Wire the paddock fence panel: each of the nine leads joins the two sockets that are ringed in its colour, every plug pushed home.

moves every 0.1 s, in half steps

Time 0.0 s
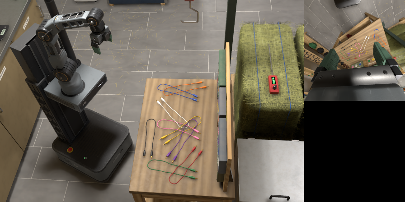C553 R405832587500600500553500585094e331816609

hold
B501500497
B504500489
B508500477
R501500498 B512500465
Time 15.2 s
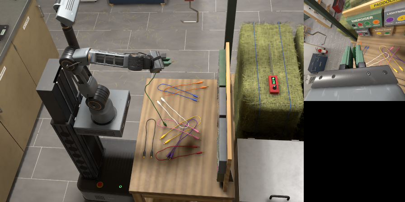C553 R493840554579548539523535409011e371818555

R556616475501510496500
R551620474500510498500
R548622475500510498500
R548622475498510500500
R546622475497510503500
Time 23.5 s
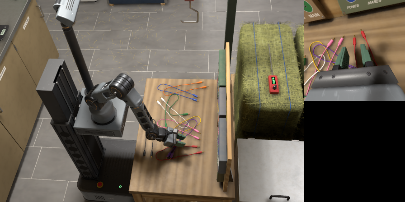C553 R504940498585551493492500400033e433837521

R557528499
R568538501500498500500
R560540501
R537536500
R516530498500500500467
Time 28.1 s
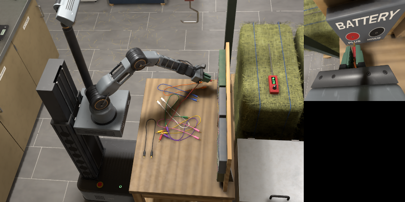C553 R550930601585552489487500401011e448852579

R510500500
R520498499
R522500499
R518500498
R514500499
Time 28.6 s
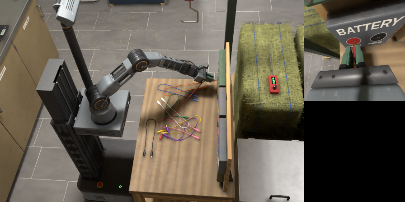C553 R555930600585552489487500401011e449855579

R518500498
R522500497500498500500
R526498496
R532498497500500498500
R534498494
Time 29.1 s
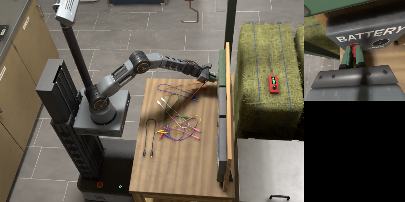C553 R559930600584553489488500401012e452858579

R532498495
R522498497501500494500
R510498498501500494500
R498498500500500498500
R496500499
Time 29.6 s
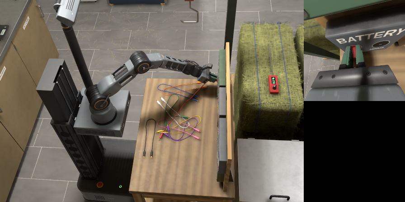C553 R559930600585552490488500401011e452858578

hold
R498500499
hold
R498500499500502500535
hold
R496500501500500500500
hold
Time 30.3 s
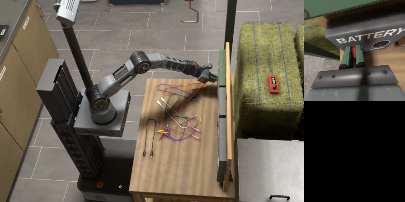C553 R559930600585552489488500401014e452858578

R498498500
hold
hold
hold
R496498499500502500500
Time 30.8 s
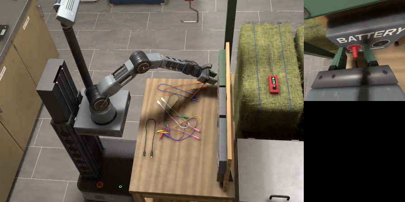C553 R559930600585552489488500401046e452858578

R476488493500508500500
R452476487500516498500
R435476468500532498500
R430486446500546498500
R427496435500554498500
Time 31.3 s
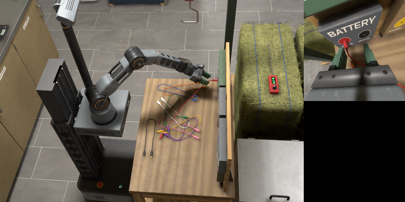C553 R546926594581551471466500406046e445849579

R426500429500558498500
R426504427500558498500
R423504423500558500500
R420506420500558502500
R420506420500558502500
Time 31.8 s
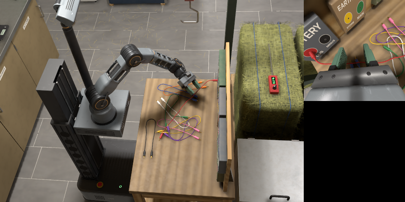C553 R525927574557550435424502435046e442845579

R419508418500558502500
R417508417500560502500
R418508418499558502500
R420512422499558502500
R426514427498558500500
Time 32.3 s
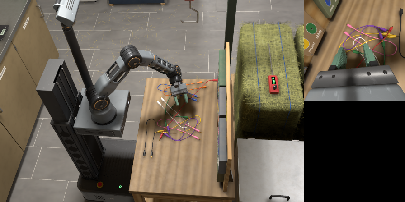C553 R504929553516551415402501482046e442842574

R426516429498560500500
R429518434500560502500
R435522441500558502500
R440526444500556500500
R446528451502550500500
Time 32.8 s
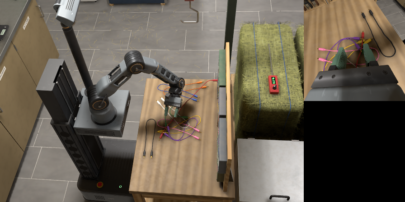C553 R485934537471551419406501534046e447845565

R453528457502536501500
R467524464500522502500
R481516480500512500500
R491508490
R497502497
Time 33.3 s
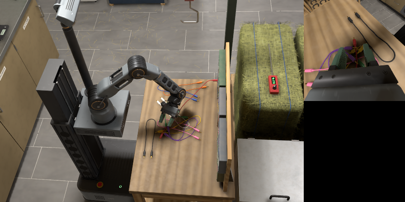C553 R477940529455552427415500552046e449847559

hold
hold
R485514473500498500473
R470530443500494500500
R463540430500494500500
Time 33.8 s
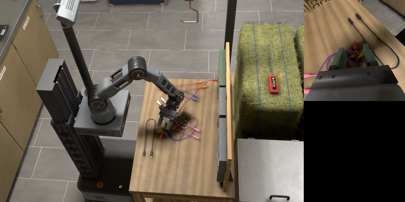C553 R474943523457552426414500551044e450847556

R468542440500494500500
R479538462
R490530484
R497520497
R500512500500500500481
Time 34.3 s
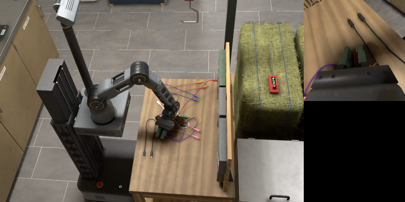C553 R469951514459552425412500548019e452850552

R500510500
hold
hold
hold
R499506496
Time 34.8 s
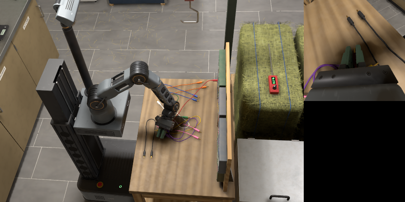C553 R469952514460554426412500548012e452850552

hold
hold
hold
hold
R499502496
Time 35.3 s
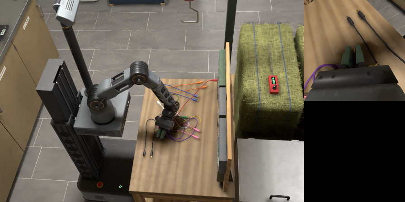C553 R469952514460554426412500548012e452850551

R497500497
R500500498
R500502500
hold
R500504500
hold
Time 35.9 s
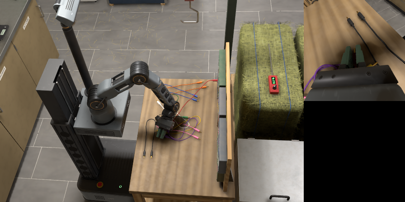C553 R469951514459553426412500548012e452850552

R500504500497500503512
hold
hold
hold
hold
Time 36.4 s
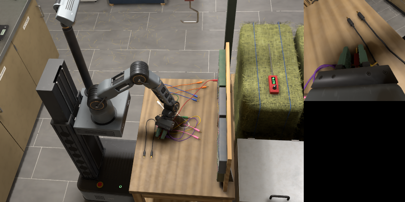C553 R469951514459553426412500548024e452850552

hold
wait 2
R507484511498500500522
R514466525
R525456546
R532460558
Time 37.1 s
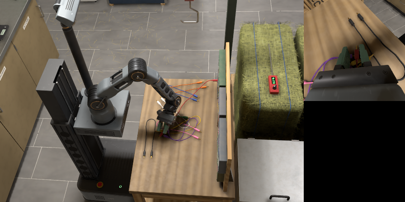C553 R473944521459552425412500548033e450847555

R529470553
R522478540
R514488524
R507494511
R503498503
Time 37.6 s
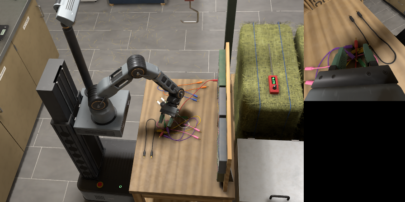C553 R477940529459552425412500548046e449846560

hold
hold
R482512473502506500473
R465526447505510497500
R460534433509512494500
R464536443509512496500
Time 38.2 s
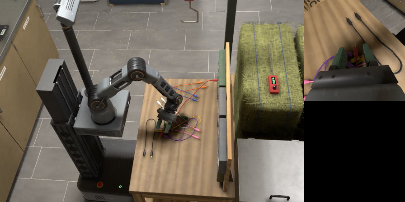C553 R472945520456556430415500553046e449846554

R477532464
R490528484
R497520497
R500512500500500498500
hold
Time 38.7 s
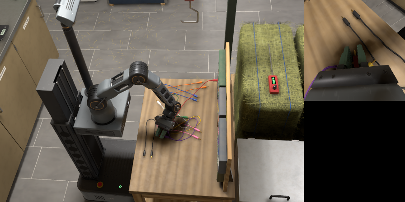C553 R468951515454557432417500556019e451849550

hold
hold
R500500500500500500481
hold
R500502500
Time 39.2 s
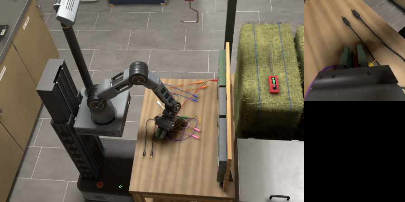C553 R468951515454558432417500556016e451849550

hold
hold
hold
hold
R500500500
hold
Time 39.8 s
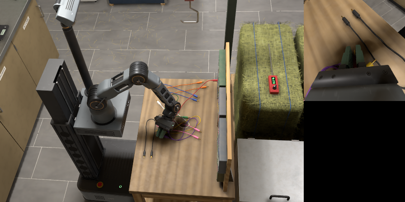C553 R468951515454558432417500556012e451849550

hold
hold
R500494500
R500488500
R500490500
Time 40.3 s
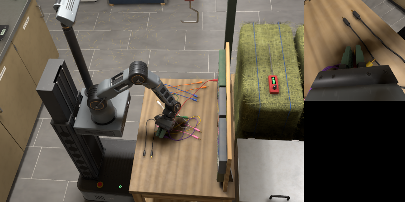C553 R468950515454558432417500556012e451848550

hold
R500504500
R500508500
R500506500
R500502500500500500512
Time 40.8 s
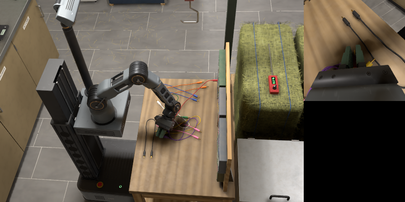C553 R468951515454557432417500556012e451848550

hold
hold
hold
hold
hold
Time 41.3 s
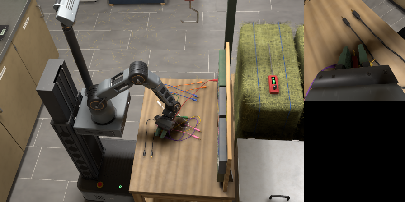C553 R468951515454557432417500556024e451848550

hold
hold
R511480512499504502508
R524458525497508503500
R539450542497512503500
R547456553495514503500
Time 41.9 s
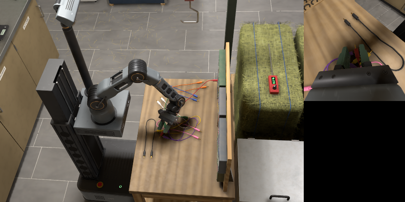C553 R475942522449555434421500561032e450847553

R545474551495512505500
R534488541495510505500
R520496524497506503500
R510498510
hold
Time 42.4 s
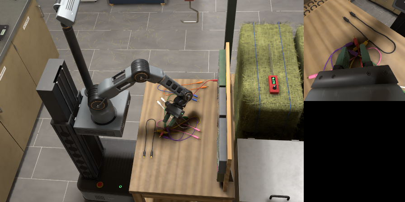C553 R481940529443552436425500566032e453852557

hold
R484510483500492500492
R470520468500484500500
R462526461500480500500
R468528466500480500500
